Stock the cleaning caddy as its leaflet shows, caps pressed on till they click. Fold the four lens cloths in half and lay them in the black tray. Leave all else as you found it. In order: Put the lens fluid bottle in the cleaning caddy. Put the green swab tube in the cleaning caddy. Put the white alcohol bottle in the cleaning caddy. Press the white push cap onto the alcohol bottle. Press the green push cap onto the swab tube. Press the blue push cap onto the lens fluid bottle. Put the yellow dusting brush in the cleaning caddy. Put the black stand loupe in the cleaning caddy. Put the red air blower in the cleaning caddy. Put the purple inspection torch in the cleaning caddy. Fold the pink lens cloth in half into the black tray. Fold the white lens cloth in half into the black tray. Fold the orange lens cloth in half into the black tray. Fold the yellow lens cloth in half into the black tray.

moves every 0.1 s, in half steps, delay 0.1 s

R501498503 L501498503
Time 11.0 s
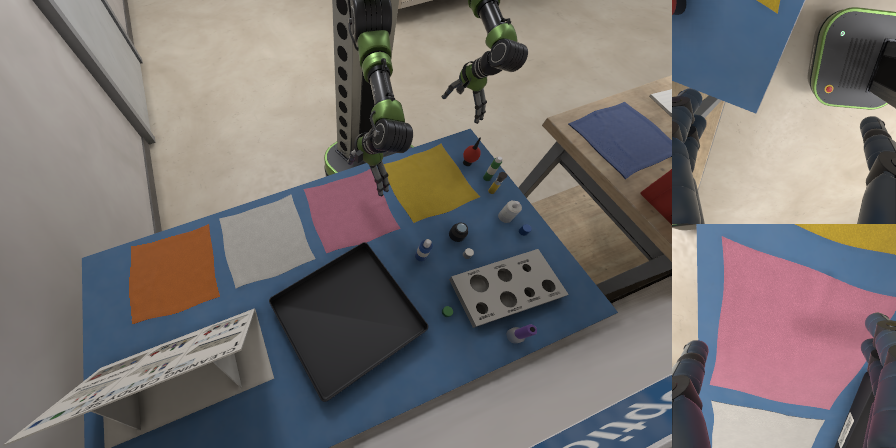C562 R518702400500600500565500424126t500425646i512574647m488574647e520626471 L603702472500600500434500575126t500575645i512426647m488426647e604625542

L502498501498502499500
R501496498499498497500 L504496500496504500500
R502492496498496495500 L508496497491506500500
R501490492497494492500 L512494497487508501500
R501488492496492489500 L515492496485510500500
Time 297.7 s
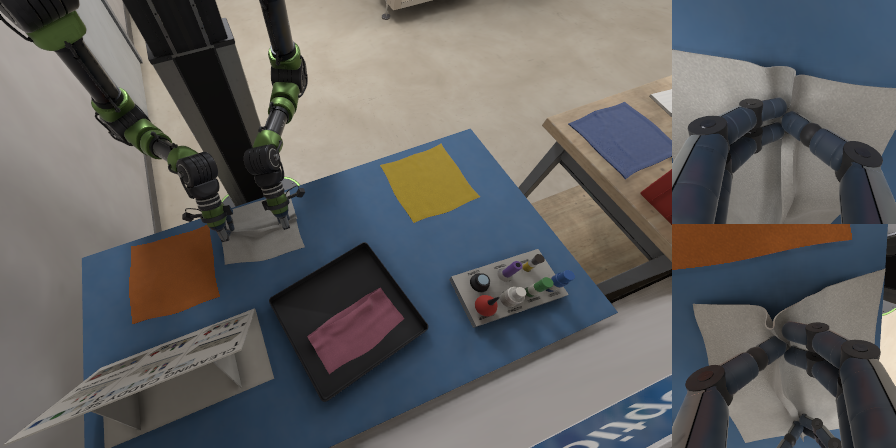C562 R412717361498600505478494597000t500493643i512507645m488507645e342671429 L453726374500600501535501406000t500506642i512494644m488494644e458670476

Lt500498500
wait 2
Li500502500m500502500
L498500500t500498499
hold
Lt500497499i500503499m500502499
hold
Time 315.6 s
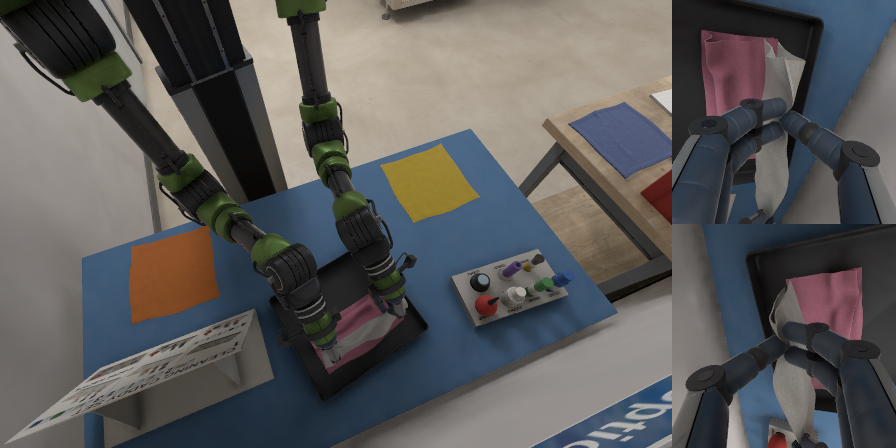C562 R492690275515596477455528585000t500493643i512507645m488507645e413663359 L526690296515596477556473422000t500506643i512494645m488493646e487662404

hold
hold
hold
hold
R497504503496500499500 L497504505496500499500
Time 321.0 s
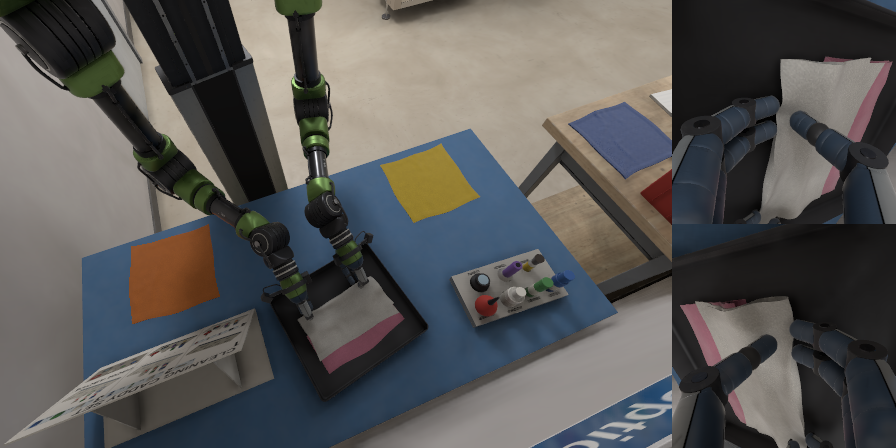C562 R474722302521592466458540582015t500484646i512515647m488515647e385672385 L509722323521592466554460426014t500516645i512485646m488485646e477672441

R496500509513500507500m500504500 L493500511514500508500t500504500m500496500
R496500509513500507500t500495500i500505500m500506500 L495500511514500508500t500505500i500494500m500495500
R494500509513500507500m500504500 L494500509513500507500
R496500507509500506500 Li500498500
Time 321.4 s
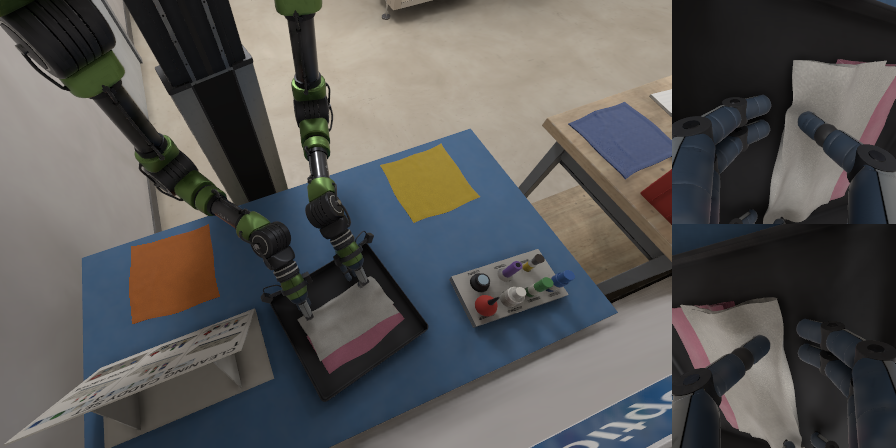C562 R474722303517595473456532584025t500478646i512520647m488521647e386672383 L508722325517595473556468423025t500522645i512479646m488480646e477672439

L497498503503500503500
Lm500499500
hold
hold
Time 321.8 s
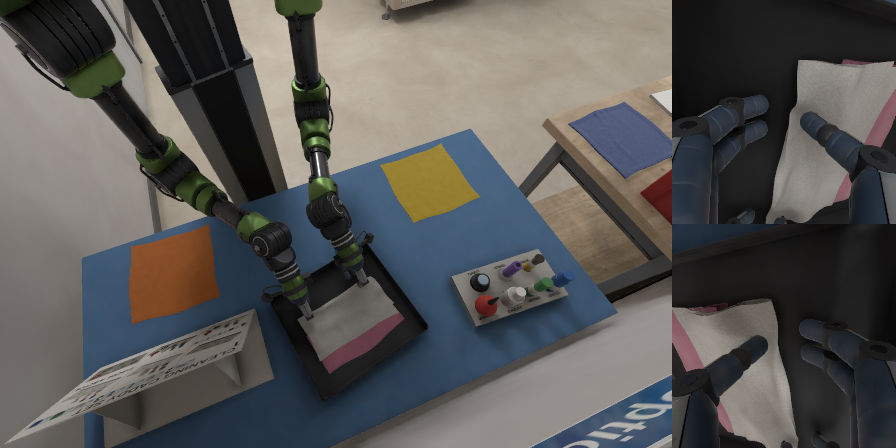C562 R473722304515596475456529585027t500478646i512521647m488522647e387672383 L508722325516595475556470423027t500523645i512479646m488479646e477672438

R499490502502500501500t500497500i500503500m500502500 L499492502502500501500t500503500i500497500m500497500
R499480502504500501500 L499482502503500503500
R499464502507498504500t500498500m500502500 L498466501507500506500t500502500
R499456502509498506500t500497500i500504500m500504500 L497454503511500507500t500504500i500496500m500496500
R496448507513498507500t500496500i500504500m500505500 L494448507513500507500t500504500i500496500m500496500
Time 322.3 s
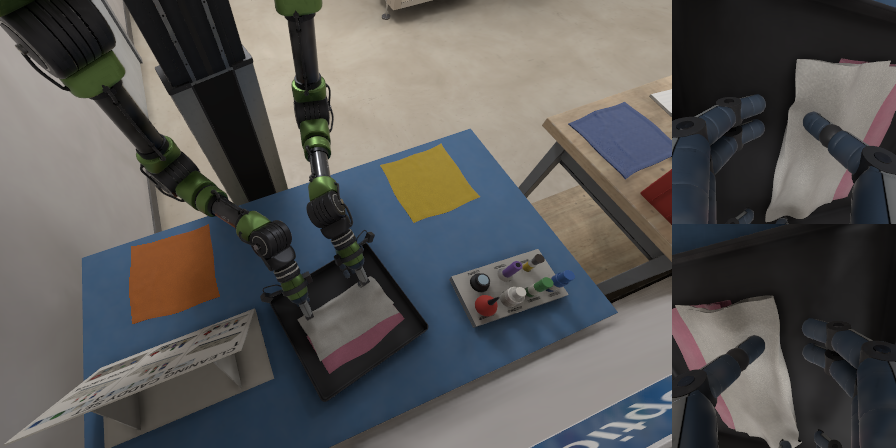C562 R473718304514596478455526585032t500475646i512524647m488524647e388672382 L508719325514596477557474422032t500525645i512476646m488476646e478671436

R490450516514500508500 L490450516514500508500
R479460532514500508500 L479460532514500508500
R468472550514500510500 L468474550514500510500
R458484566514500510500 L458486566516500510500
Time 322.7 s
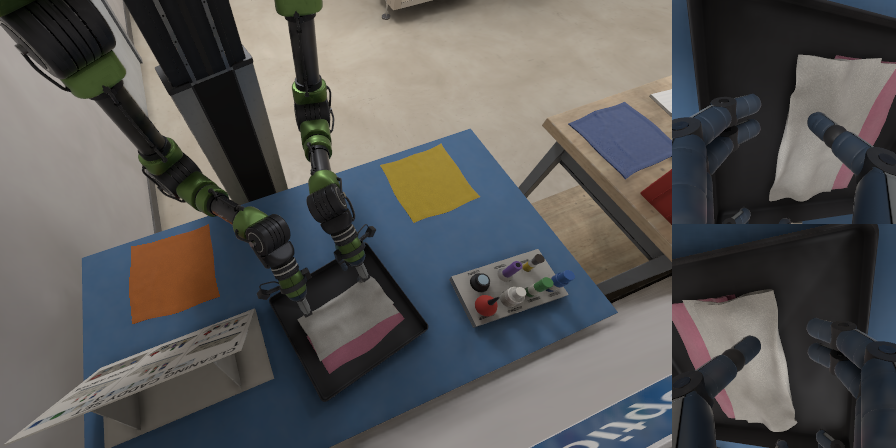C562 R471711307510598485454517587039t500471646i512527647m488528647e388671382 L505711328509598485558483420039t500529645i512472647m488472646e478671436

R454492575516500510500 L452492574516500510500
R451496576516500510500 L451496576516500508500
R452498572516500510500 L452496572516500508500
R459498564514500508500 L459498564514500508500
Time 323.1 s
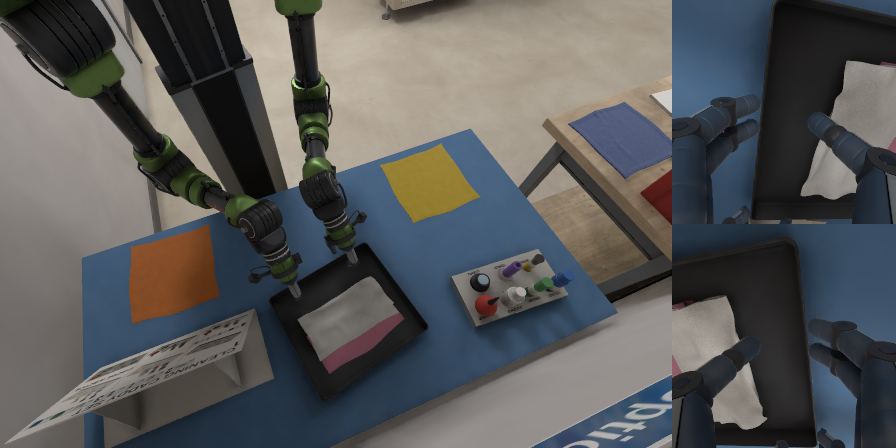C562 R463709319504600494453507588040t500471646i512528647m488528647e382672386 L497710341504600494559493419039t500529645i512472647m488472646e477672443

R465498555511500507500 L465498555511500507500
R475498541509500506500 L475498541509500506500
R482498528 L482498528
R490498516 L490498516
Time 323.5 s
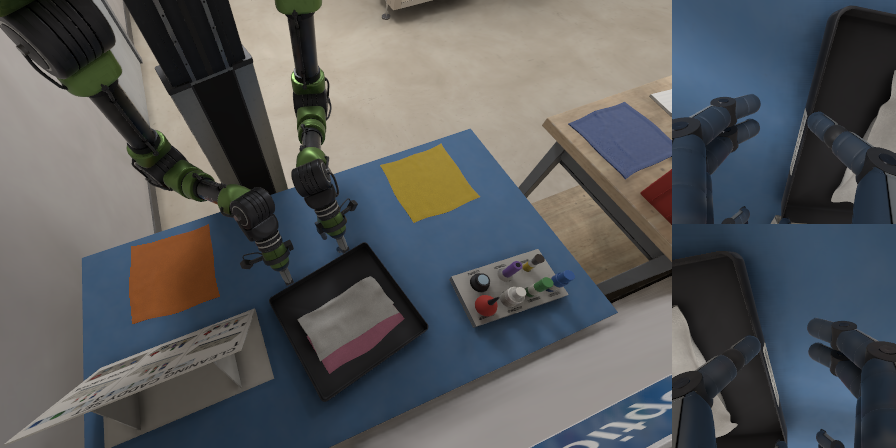C562 R458709328500600500453500588040t500471646i512528647m488528647e378672389 L492709350500600501559501419039t500529645i512472647m488472646e476672448

R494500507502500501500
hold
hold
hold
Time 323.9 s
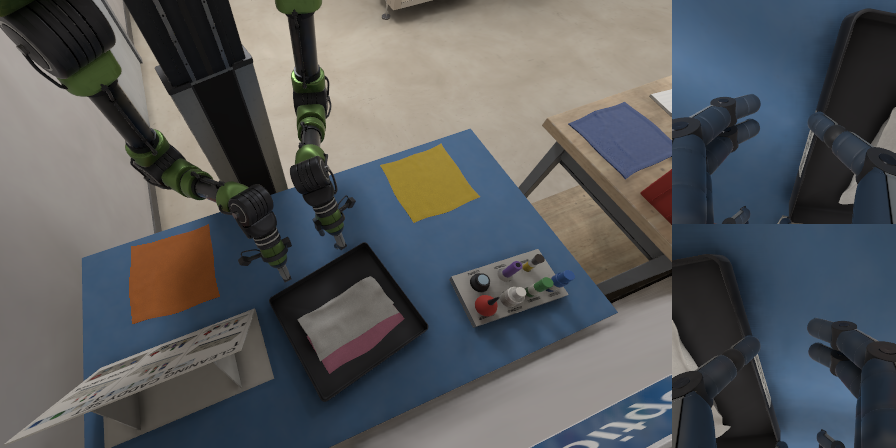C562 R457709330499600502453498588040t500471646i512528647m488528647e377672389 L491709351499600501559502419039t500529645i512472647m488472646e476672449

B499498499
B495490495
B488480488
L492498500 B482470482
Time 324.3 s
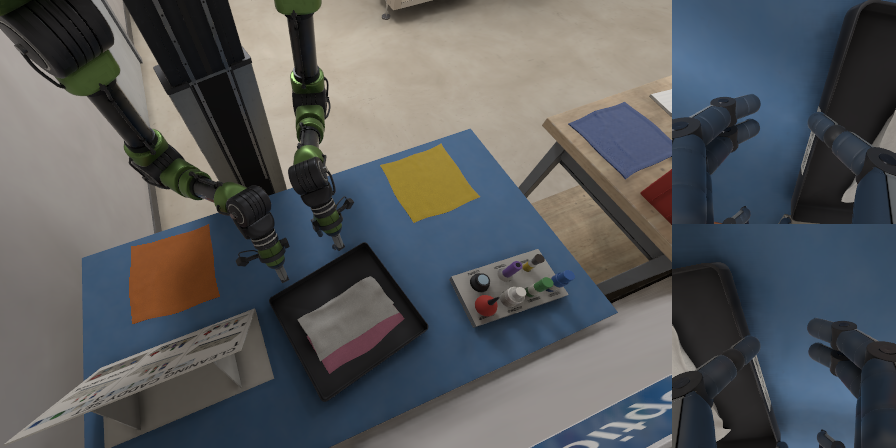C562 R452709329498600502454498589040t500471646i512528647m488528647e372672390 L486710350498600501557502418039t500529645i512472647m488472646e472672448

B477461478
B472453474
B469448470
B467446468
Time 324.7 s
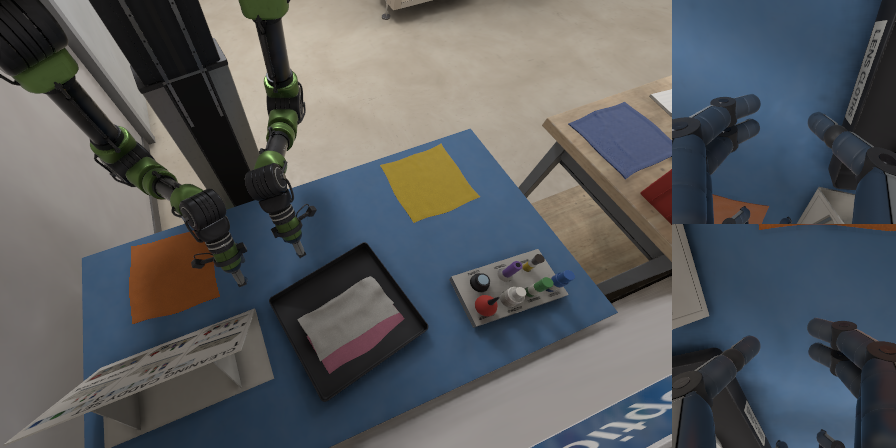C562 R424709327499600502460498592040t500471646i512528647m488528647e354672392 L460710345499600502552502414039t500529645i512472647m488472646e457672445

B467445468
B467446469
B469449470
B472454472
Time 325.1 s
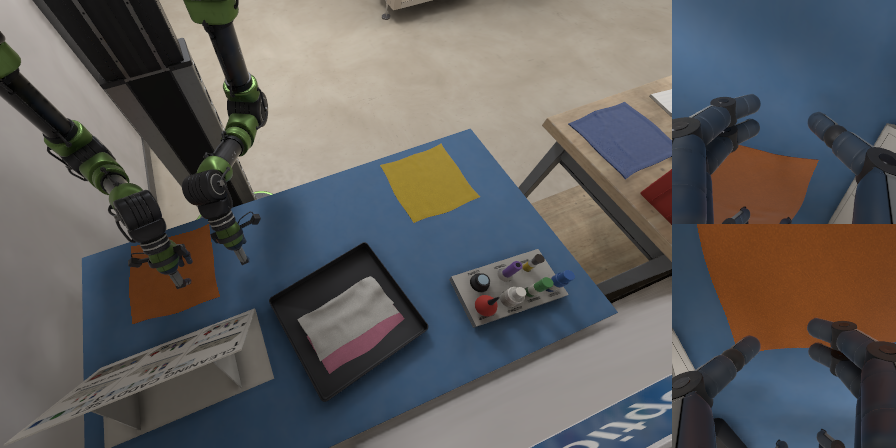C562 R382709327500600502470498595040t500471646i512528647m488528647e316672401 L419709342500600502542502409039t500529645i512472647m488472646e424672441

B476460476
B481468482
B487478488
B493488493
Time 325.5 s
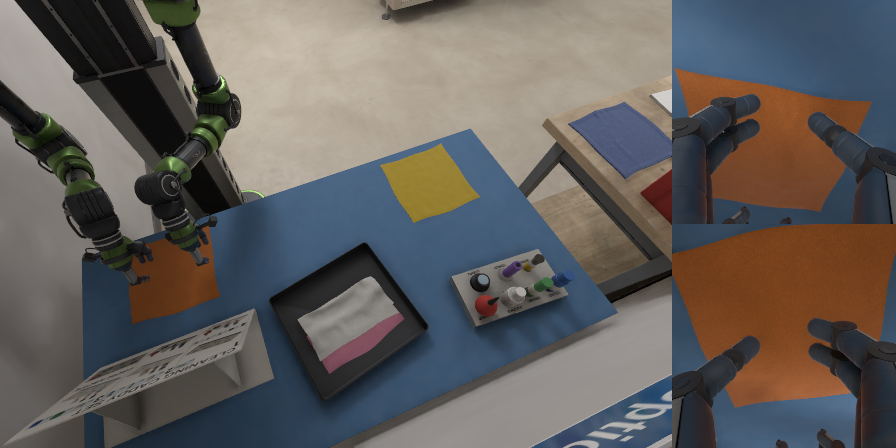C562 R358709330500600502476498597040t500471646i512528647m488528647e297672406 L397709342500600502537501407039t500529645i512472647m488472646e407672440

hold
hold
hold
hold
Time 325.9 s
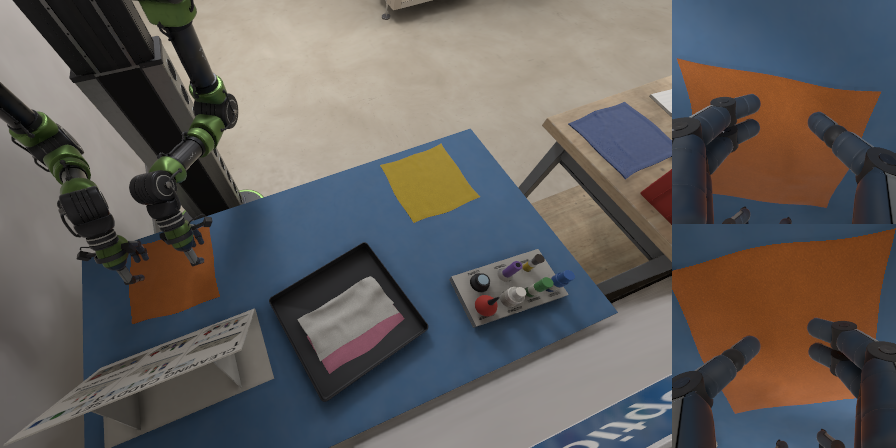C562 R359709329499600502476498597040t500471646i512528647m488528647e296672407 L397710342499600502537502407039t500529645i512472647m488472646e407672440

hold
hold
hold
hold
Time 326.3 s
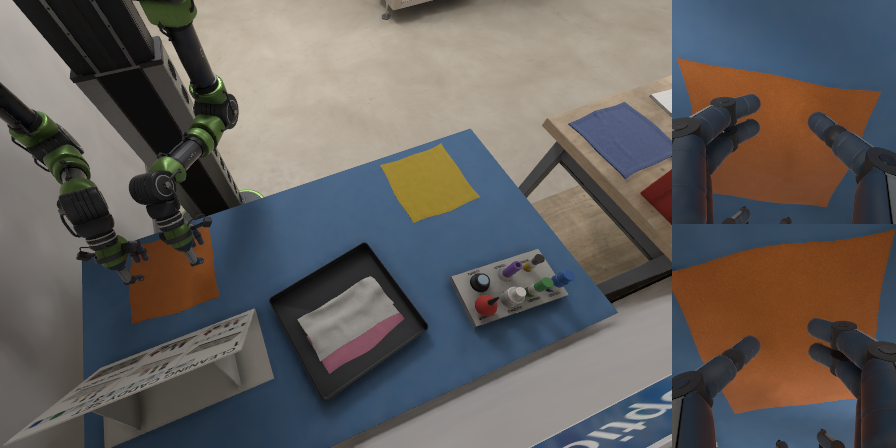C562 R358709330500600502476498597040t500471646i512528647m488528647e296672407 L396709342500600502537502407039t500529645i512472647m488472646e406672440

hold
R496504500 L498504500
R492510500 L492510500
R484522498 L486520500
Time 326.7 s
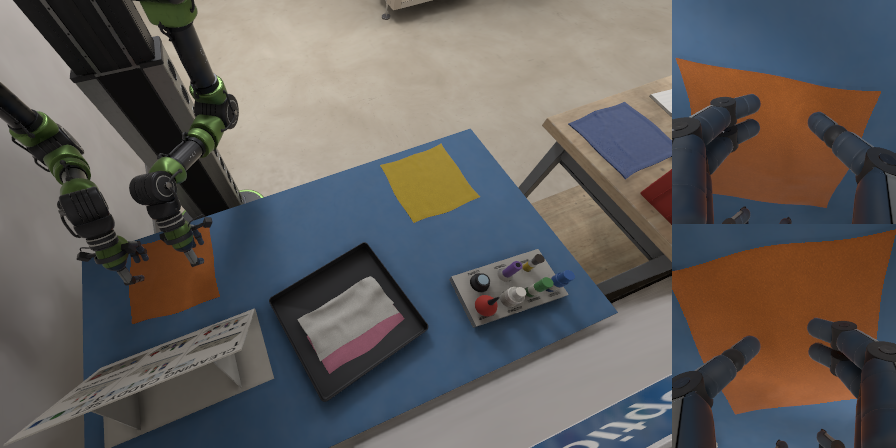C562 R357710329500600502476498597040t500471646i512528647m488528647e296672407 L396710342499600502537502407039t500529645i512472647m488472646e406672440

R480530496 L480530498
R476536494 L478536496
R474538494 L476540494500498500500
R472540494500498500500 L476540494
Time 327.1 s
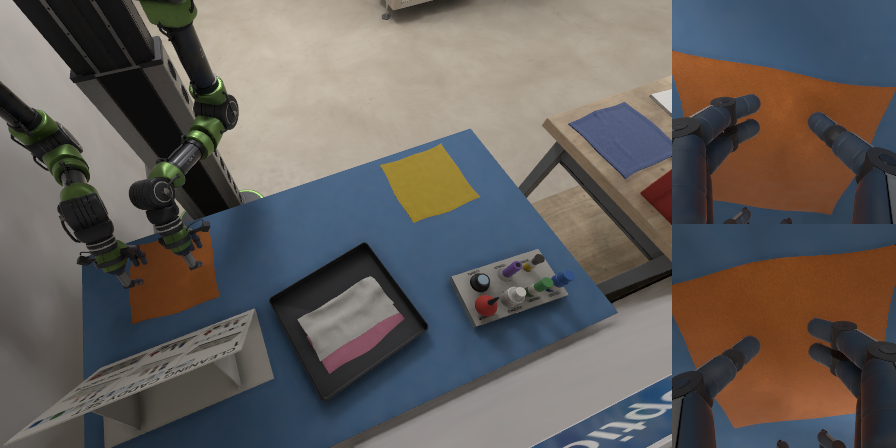C562 R354715328500600502476498597040t500471646i512528647m488528647e295671409 L393715341500600502537502407039t500529645i512472647m488472646e406672440

R474538494 L476538496
R480534496 L482534498500500502500
R488530498 L488528500
R494524500 L494524500
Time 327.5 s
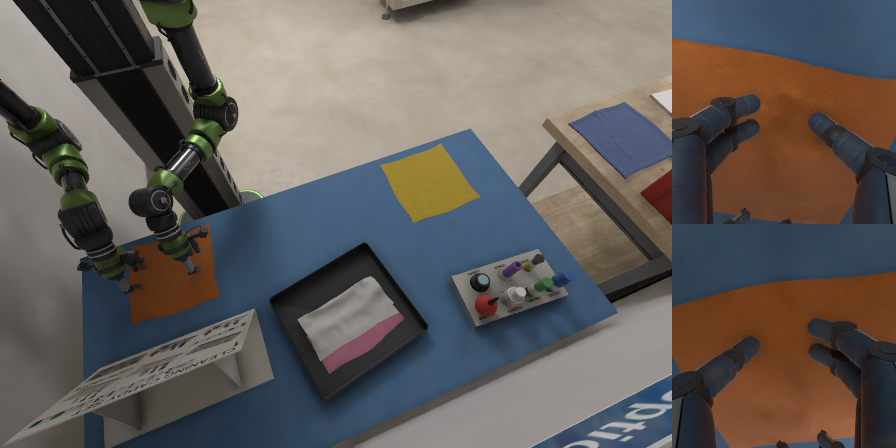C562 R350722327500600502476498597040t500471646i512528647m488528647e293671411 L389722340499600502537502407039t500529645i512472647m488472646e406672438

R496522500 L498520502
R498516502 L500516502
R500512502 L500512502
R500508502 L500508502
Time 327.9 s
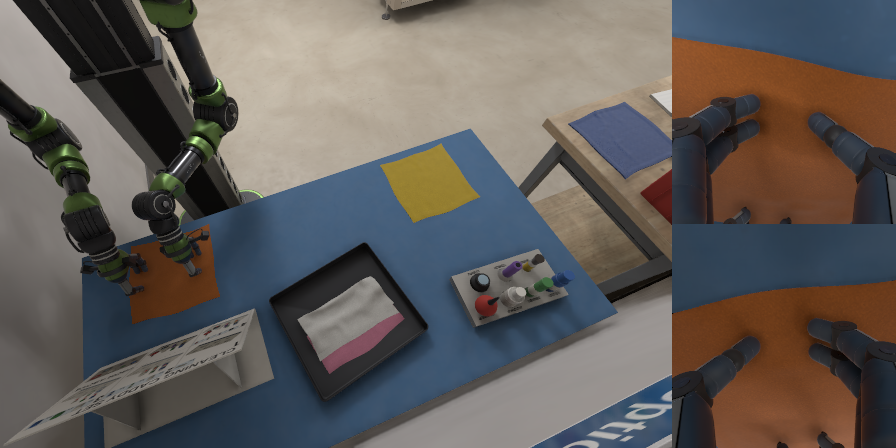C562 R350726327500600502476498597040t500471646i512528647m488528647e293671412 L389726340499600502537502407039t500529645i512472647m488472646e406672438

R500506502 L500506502
hold
Rt500499500
Lt500501501
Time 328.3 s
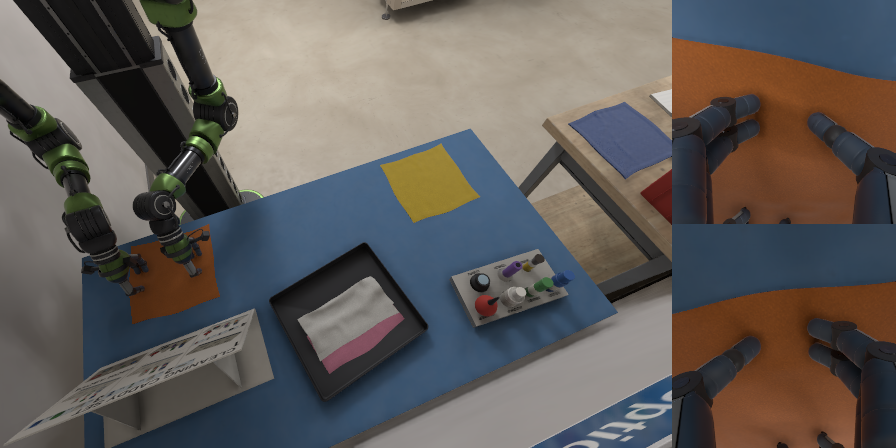C562 R350726327500600501476499597039t500471645i512527647m488528647e293671412 L389726340499600501537502407039t500528645i512472647m488472646e406672438

Ri500499500
Rt500503499i500497499m500497499 Lt500497500i500503500m500503500
Rt500507499i500494499m500495499 Lt500494499i500506499m500505499
Rt500509498i500493498m500493498 Lt500491498i500507499m500507499
Rm500495499 Lt500491498i500506499m500506499
Rt500508498i500495499m500496499 Lt500492498i500505499m500505499
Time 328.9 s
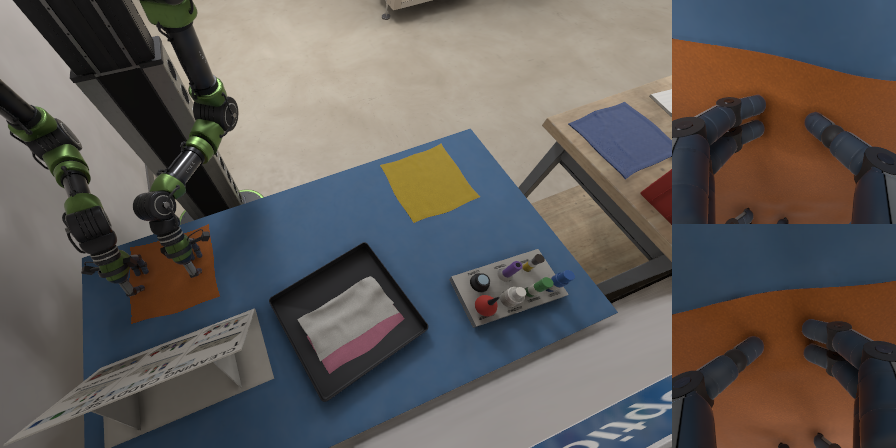C562 R350726326500600501476499597028t500477644i512521645m488522645e293671412 L389726339499600501537501407028t500524644i512478646m488478646e406672438

Rt500506499m500497500 Lt500493499i500504499m500504499
Ri500497500m500497500 Li500504499m500504499
Rt500504500i500497500m500497500 Lt500496500i500504500
Ri500497500m500497500 Lt500496500i500504500m500503500
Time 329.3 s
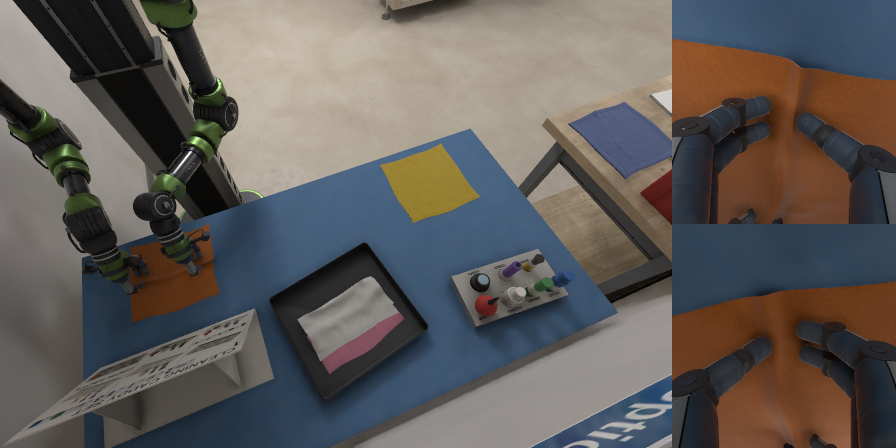C562 R350726327500600502476498597019t500482643i512518645m488519645e293671412 L389726340499600502537502407019t500518643i512482645m488482645e406672438

Rt500503500i500497500m500497500 Lt500496499m500503500
Rt500504500i500497500m500497500 Lt500495499i500503499m500503500
Ri500497500m500497500 Li500503500m500503500
Rt500504500i500497500m500497500 Lt500496500
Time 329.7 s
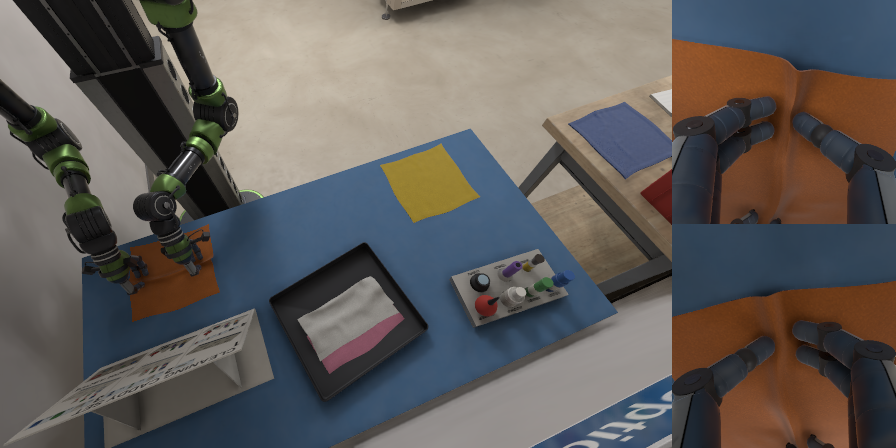C562 R350726327500600502476498597014t500484643i512515645m488517645e293671412 L389726340499600502537502407013t500515643i512485645m488485645e406672438

Rt500504499i500497499m500496499 Lt500497500i500502500m500502500
Rt500504499i500497500 Lt500497500i500503500m500503500
Ri500497500m500497500
Rt500503500 Lt500498500i500504500m500503500
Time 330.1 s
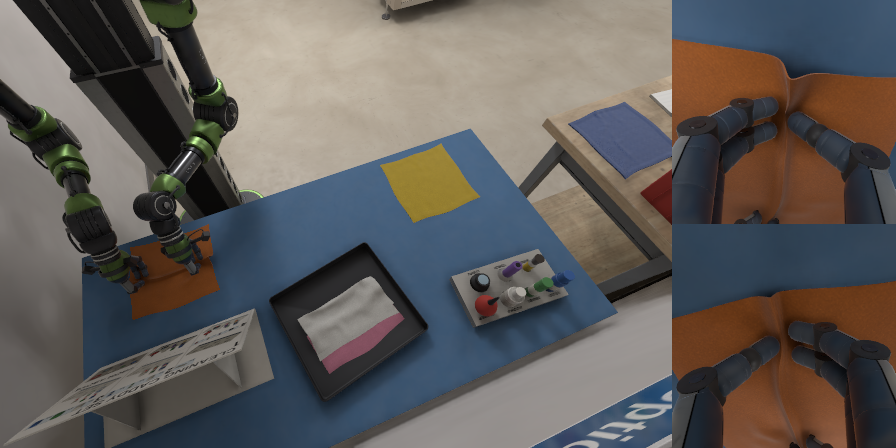C562 R350726327500600502476498597006t500488643i512511645m488513644e293671412 L389726340499600502537502407006t500511643i512487645m488488645e406672438

Ri500498500m500498500 Lt500498499i500504499
Rt500502500i500498500m500497500 Lt500498499i500504499m500503499
Rt500502500i500497500 L500500500t500498500i500504499
Rt500502500m500497500
R500498500t500502500 Lm500501500
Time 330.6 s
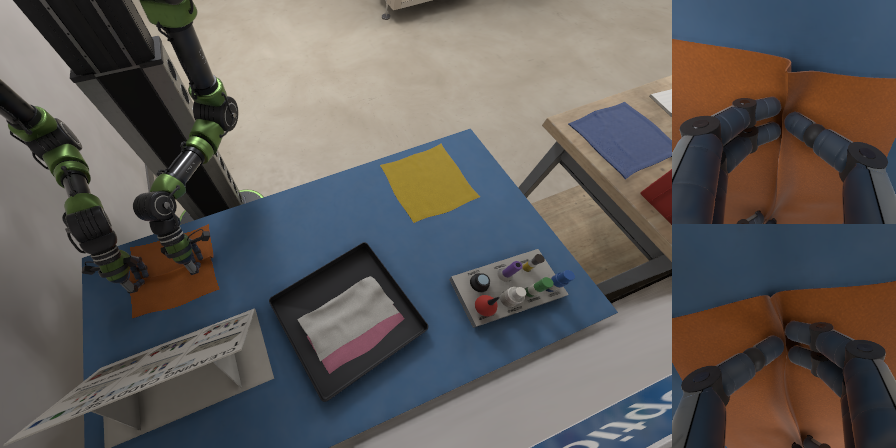C562 R350726327500600502476498597001t500491642i512509645m488510645e293671412 L389726340499600502537502407001t500509642i512490645m488491644e406672438

Ri500497499m500498499 L500498500t500498500i500503500m500502500
Rt500502500i500496499m500498500
hold
R500498502t500502500m500498500 L500498502t500497499i500503499m500502500
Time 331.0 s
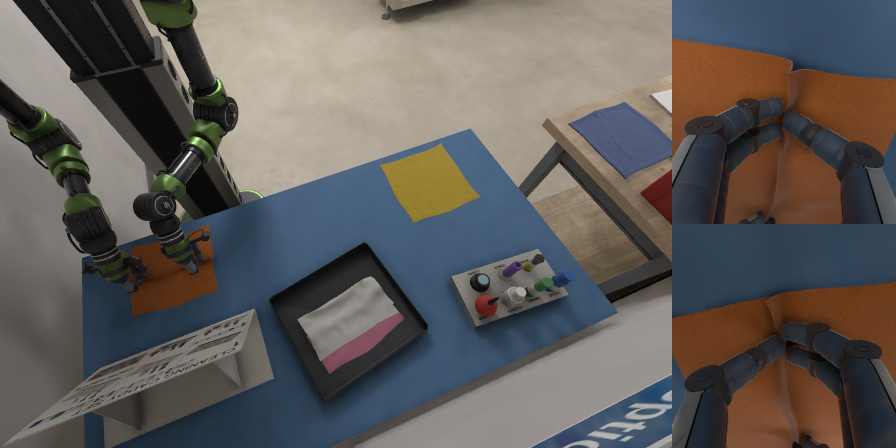C562 R350726327500600502476498597000t500493643i512507645m488508645e293671412 L389726340499600502537502407000t500508643i512492645m488492644e406672438

Rt500503499m500497499
R500498502i500497500
Rm500497499 L500498502m500503499
R500498502i500497499
Rt500503499m500497499
hold
Rm500497499
hold
Ri500497499
R500498502 L500498502
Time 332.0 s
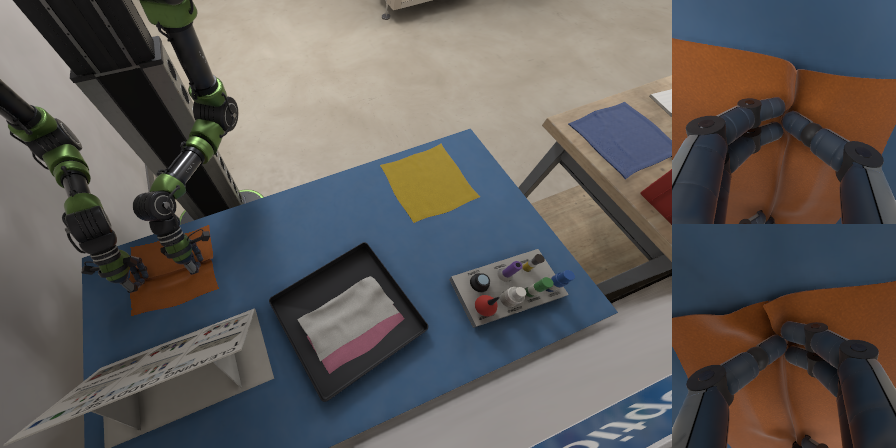C562 R350726327500600502476498597000t500493643i512506645m488507645e293671412 L389726340499600502537502407000t500508643i512492645m488493645e406672438

R500498502502500502500 L500498502500500498500
R500496502t500504499 L500496502
hold
R500496502
Ri500496499m500496499 L498496502
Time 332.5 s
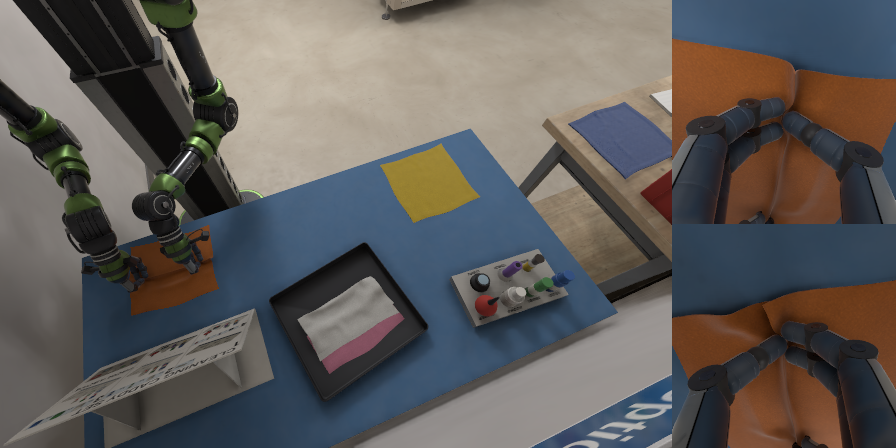C562 R350726327499600503476497597000t500494643i512506645m488508645e294671411 L389726340500600502537502407000t500508643i512492645m488493645e406672438

R500494502 L500494502
R500494502 L500494502
R500492500t500505498 L500492502
R500490500i500496498 L500490502
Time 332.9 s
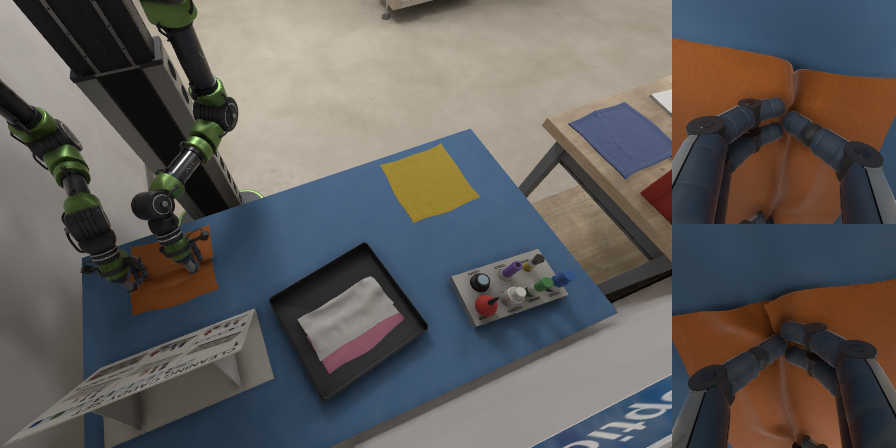C562 R350725327499600503476497597000t500493644i512506646m488507645e294671411 L389725340500600502537502407000t500508643i512492645m488493645e406672438

R500488500 L500488502
R500484502m500496498 L500486500
R498482502 L500482500
R500478502 L500478502
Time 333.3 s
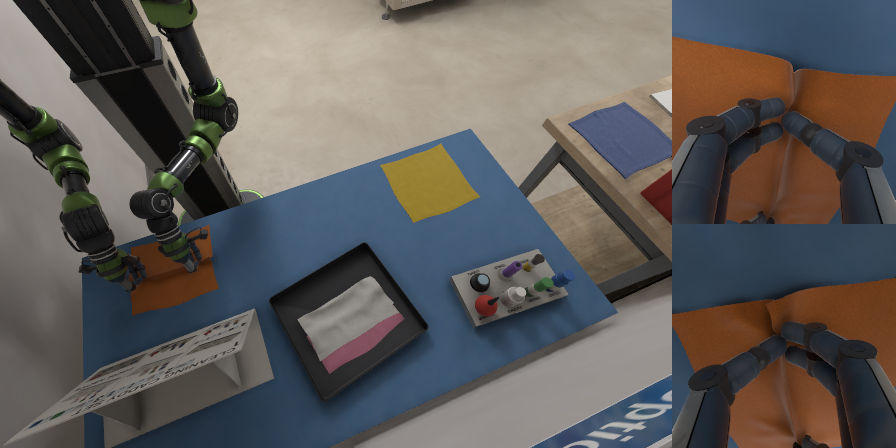C562 R350722327499600503476497597000t500494644i512506646m488507645e294671411 L389723340500600502537502407000t500508643i512492645m488493645e406672438

R500476502 L500476502
R500474502 L500474502
R500472502 L498472502
R500470502 L498470502
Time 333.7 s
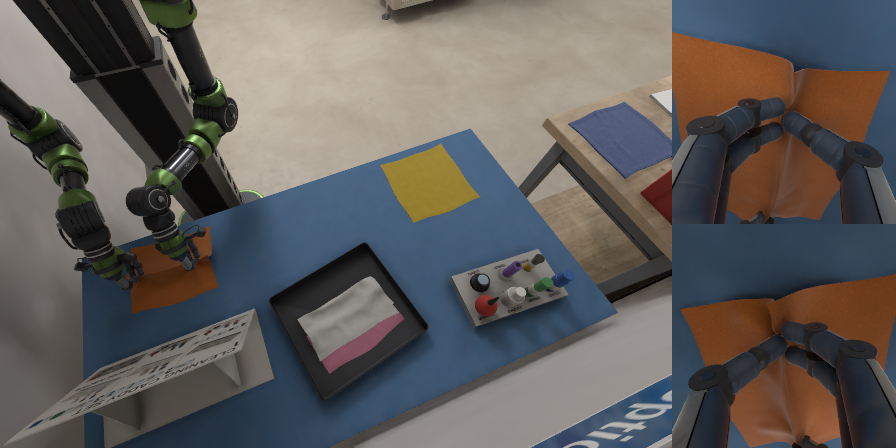C562 R350718327499600503475497597000t500494644i512506646m488507645e294671411 L389718340500600502537502407000t500508643i512492645m488493645e406672437

R500470502 L500470502
R500470502 L500470502
R500472500 L500472502
R500474502 L500474500
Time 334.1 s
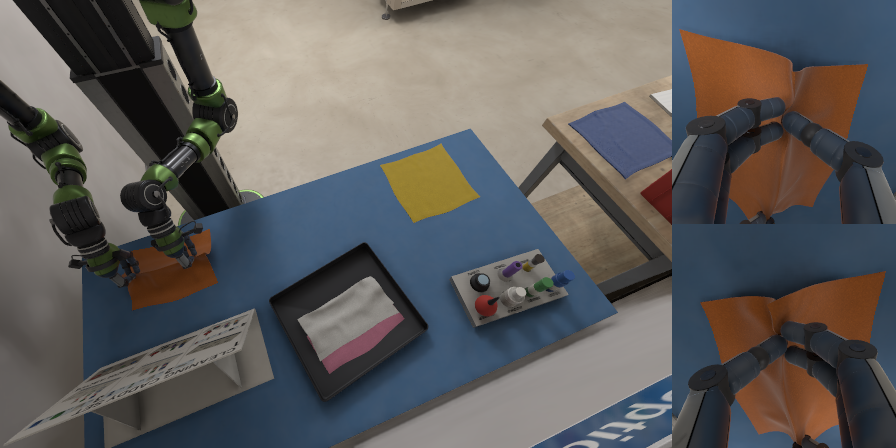C562 R350713327499600503476497597000t500494644i512506646m488507645e294671410 L389713340500600502537502407000t500508643i512492645m488493645e406672437

R500476500 L500476500
R498484502 L500482500
R500490502
hold
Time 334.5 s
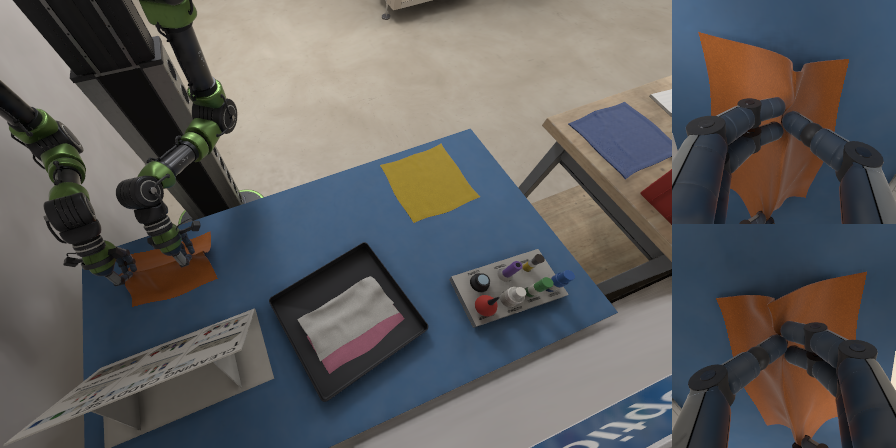C562 R350710327499600503476497597000t500494644i512506646m488507645e295671410 L389710340500600502537502407000t500508643i512492645m488493645e406672436

R500498502
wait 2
R500492502 L500492502
R500482502498502498500 L500482504
R500470502 L500470504
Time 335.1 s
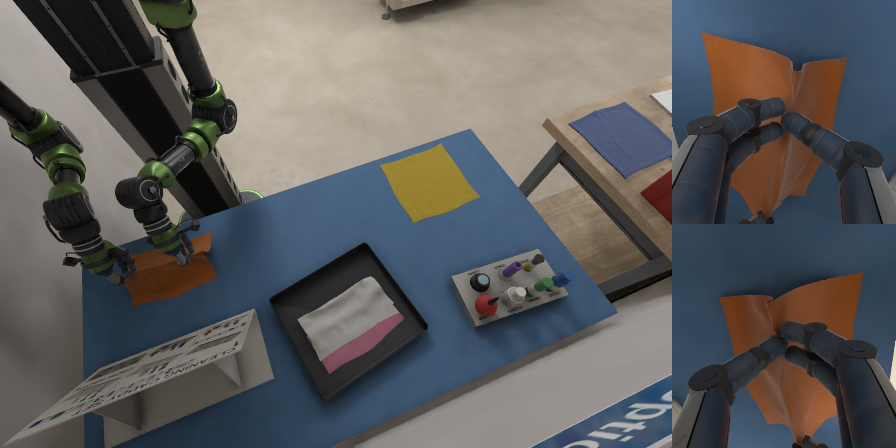C562 R350709327499600503476497597000t500494644i512506646m488507645e295671409 L389709340500600502537502407000t500508643i512492645m488493645e406672436

R498464504 L500464504
R500458502498500500500 L500458502498500500500
R500456502496500500500 L500458502
R502456502 L502456504
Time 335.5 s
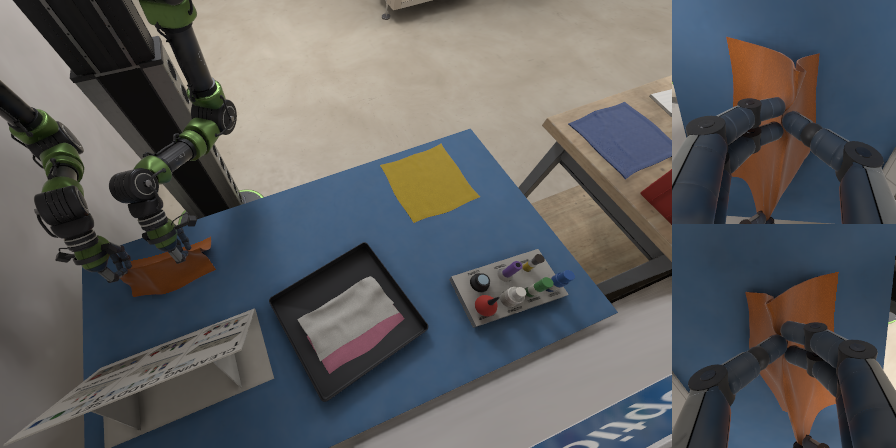C562 R350703327500600501476499597000t500494644i512506646m488507645e295671409 L389703340500600501537501407000t500508643i512492645m488493645e405672435

R502456504 L504458504498500500500
R506456506 L508456506
R510458508498500500500 L510456506
R514458510 L514456508
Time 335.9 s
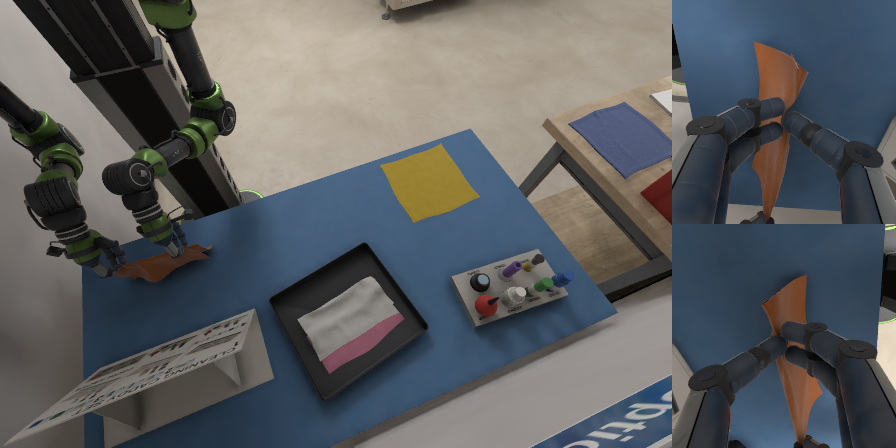C562 R351695327500600500476500597000t500494644i512506646m488507645e297672407 L390695340500600500537500407000t500508643i512492645m488493645e405672434

R516458510 L518458508
R518458510 L520460510
R520460510 L520460510
R522460512 L520460510
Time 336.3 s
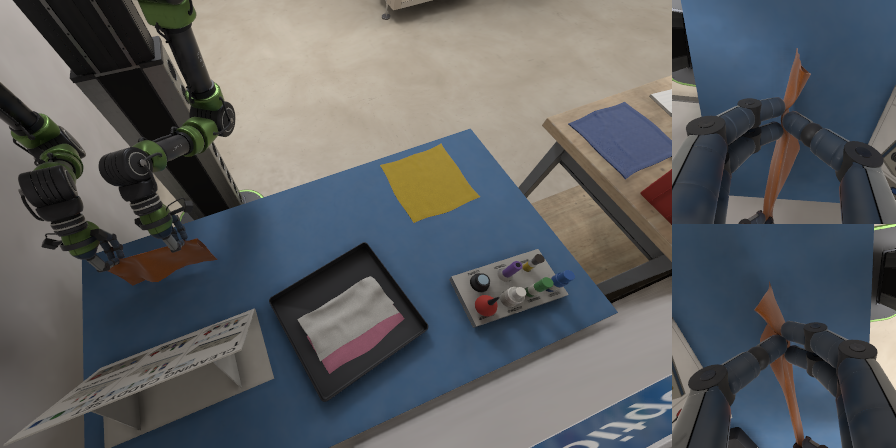C562 R354688329500600499476501597000t500494644i512506646m488507645e299672404 L393688342500600500537500407000t500508643i512492645m488493645e405672432

R520462512502502498500 L520460510
R516466510 L518466508
R512472508 L514474508
R508482506500500500500 L508484506
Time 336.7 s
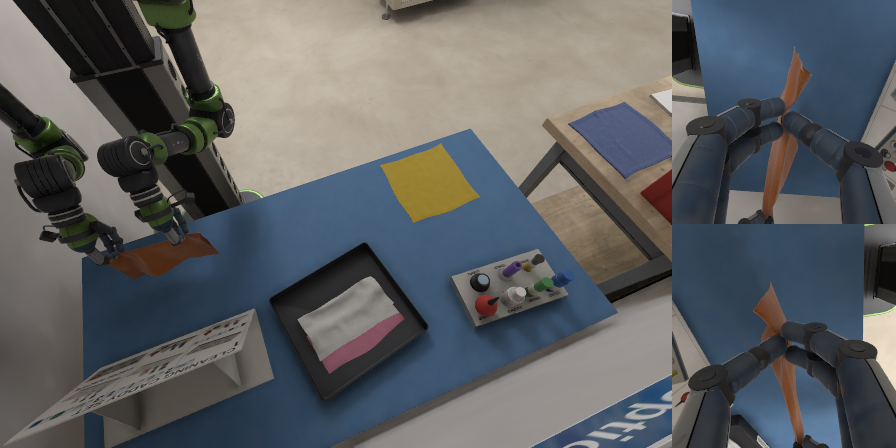C562 R357683330501600500477500597000t500494644i512506646m488507645e302672401 L396682343499600500537500407000t500508643i512492645m488493645e405672431

hold
hold
hold
R498500502
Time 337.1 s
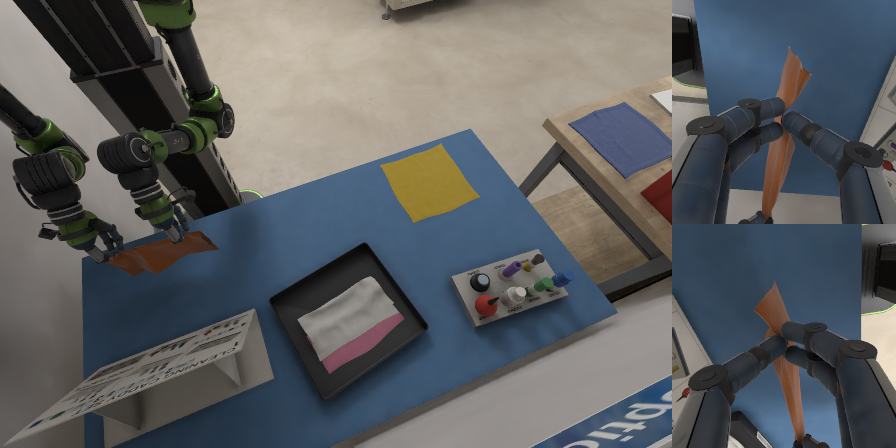C562 R357681331500600500477500597000t500494644i512506646m488507645e302672400 L397682343500600500537501407000t500508643i512492645m488493645e405672431

hold
hold
hold
hold
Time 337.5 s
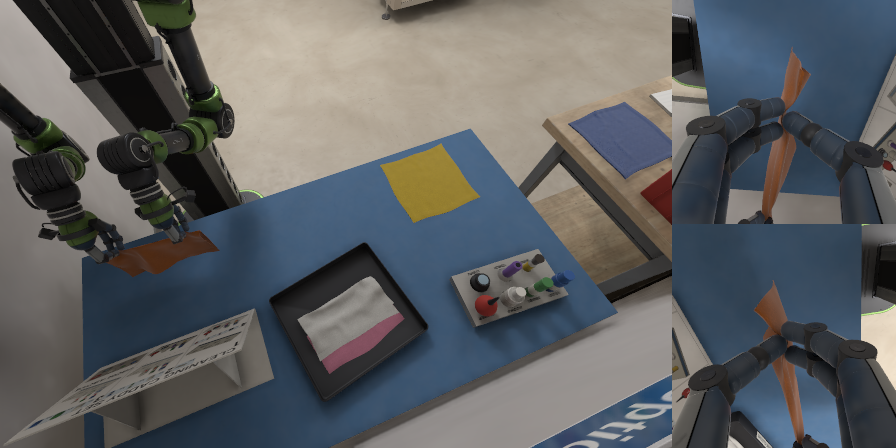C562 R357682331500600500477500597000t500494644i512506646m488507645e302672400 L397682343500600500537501407000t500508643i512492645m488493645e405672431

hold
hold
hold
hold
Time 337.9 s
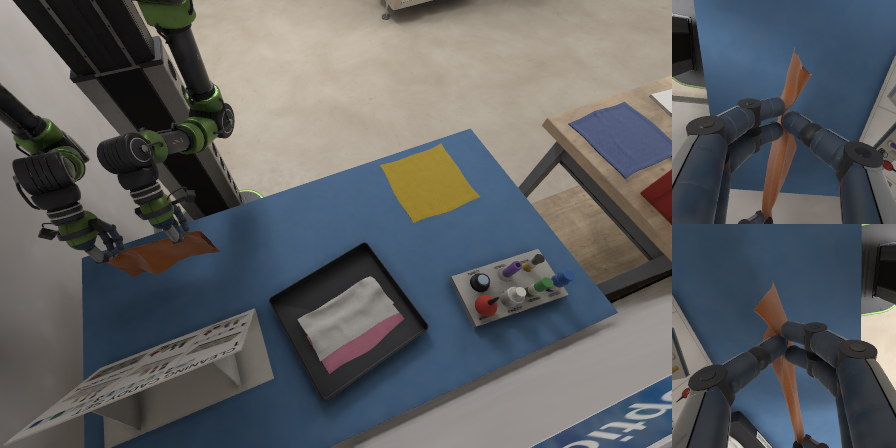C562 R357682331500600500477500597000t500494644i512506646m488507645e302672400 L397682343500600500537501407000t500508643i512492645m488493645e405672431

hold
hold
hold
hold
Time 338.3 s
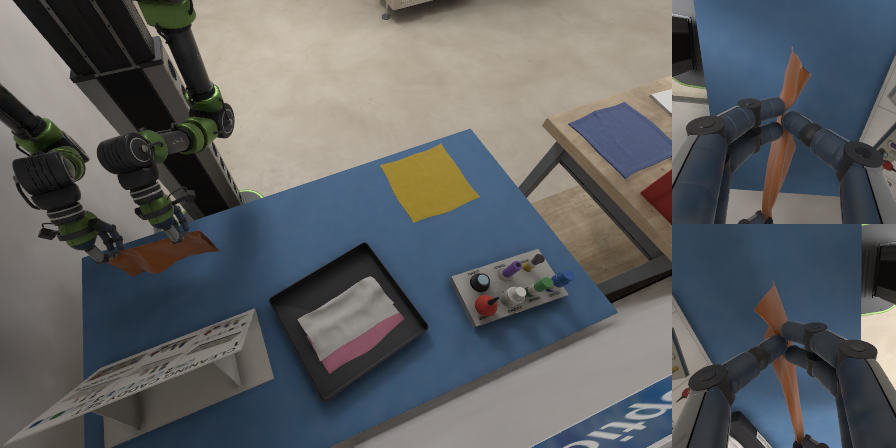C562 R357682331500600500477500597000t500494644i512506646m488507645e302672400 L397682343500600500537501407000t500508643i512492645m488493645e405672431

hold
B501502501
B505508504
B510517510
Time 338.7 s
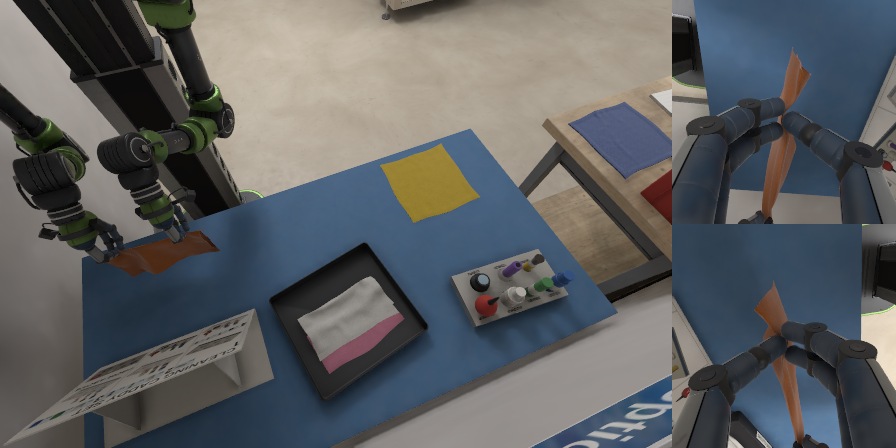C562 R358681331501600500477500597000t500494644i512506646m488507645e304672400 L398681343500600500538500407000t500508643i512492645m488493645e406672431

B516528516
B521538521
B526546525
B529552529
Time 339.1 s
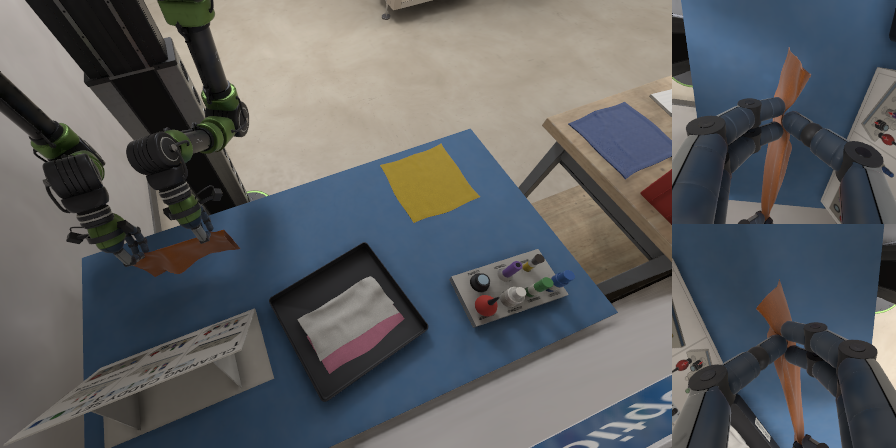C562 R378681328501600500472500596000t500494644i512506646m488507645e317672396 L417681343500600500542500409000t500508643i512492645m488493645e418672431

B530555531
B531556531
B530555531
B529553530
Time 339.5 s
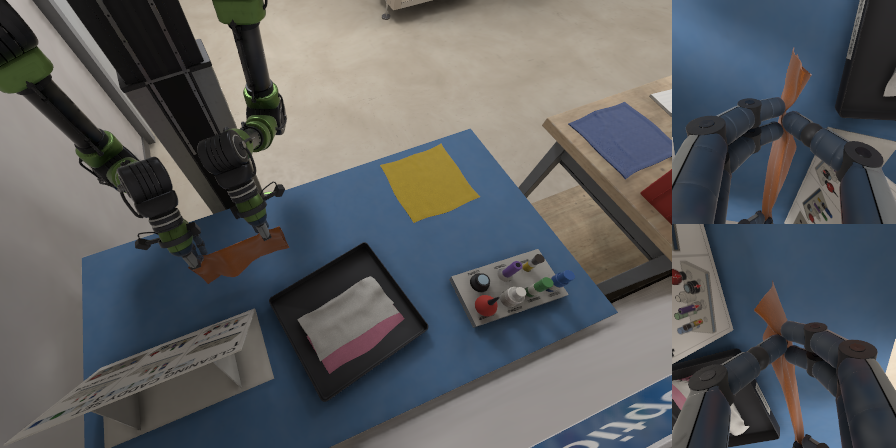C562 R416682326500600500463500593000t500494644i512506646m488507645e347672388 L453682344500600500551501414000t500508643i512492645m488493645e444672432

B526548527
B523542523
B518533519
B513523514
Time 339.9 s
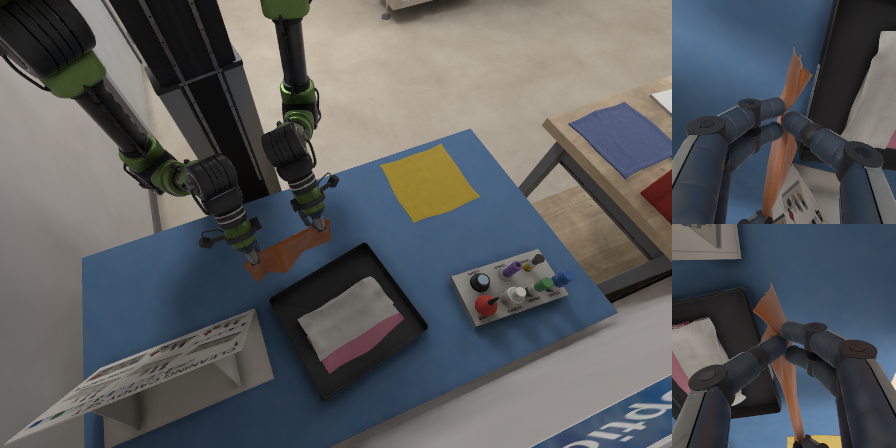C562 R450682329500600500455500589000t500494644i512506646m488507645e379672384 L486682350499600500558501418000t500508643i512492645m488493645e472672437

B508513507
hold
hold
hold
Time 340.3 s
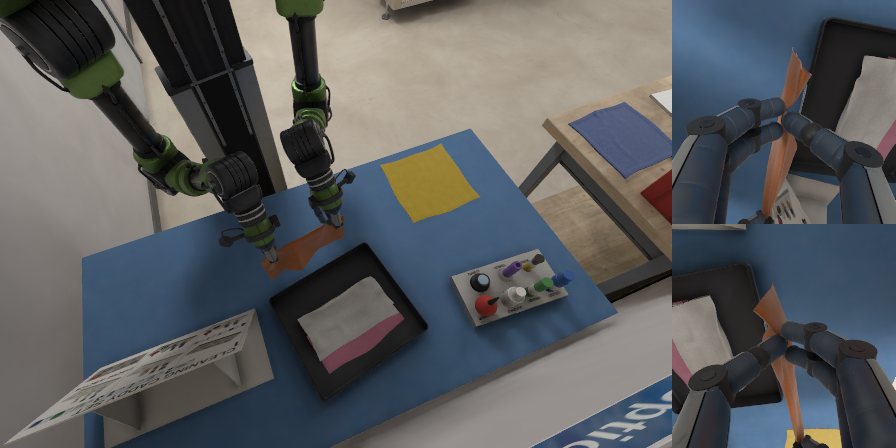C562 R454682329500600500454500589000t500494644i512506646m488507645e384672384 L489682350499600500559501419000t500508643i512492645m488493645e476672438

hold
hold
hold
hold
